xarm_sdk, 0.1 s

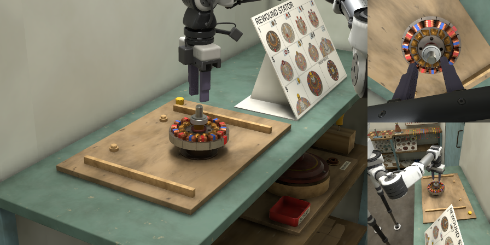R 643 0 163, 0 0 -100, -86 50 0, 38. Base. Camera -21 1125 656, 49 -78 -40, -85 -53 0
arm.set_servo_cartesian([642.7, -0.5, 162.7, -179.7, 0.0, -120.2])
arm.set_gripper_position(291)
base.move(0.0, 0.0, 0.0)

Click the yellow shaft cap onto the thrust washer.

arm.set_servo_cartesian([663.5, -25.4, 160.6, -179.7, 0.0, -118.5])
base.move(0.1, 0.0, 0.0)
